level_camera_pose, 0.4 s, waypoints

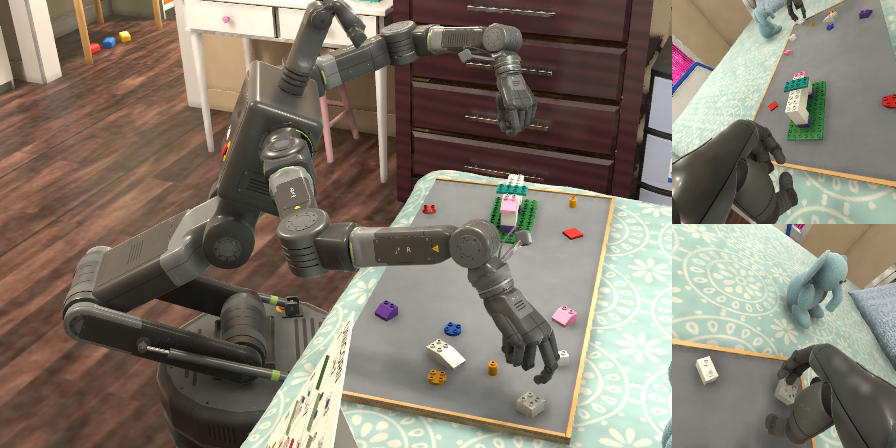R 261 932 1157, 0 100 2, 66 1 -75, 46, tips 15 16 125, 23 78 125, 6 78 125, -10 40 66, -21 39 59. L 354 866 1924, -8 100 -2, -29 0 96, 3, tips 18 -34 106, 18 -61 108, 7 -43 74, -10 -40 66, -22 -39 60. Base. Camera 1000, -3 49 87, 100 5 0
R565733539500600502566501425046t500500500i500500500m500500500r500500500l500500500 L589716731492600498471500596003t500500500i500500500m500500500r500500500l500500500 B500500500

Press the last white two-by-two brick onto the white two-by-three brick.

R566737528501600500563500423047 Li500500499l500499499
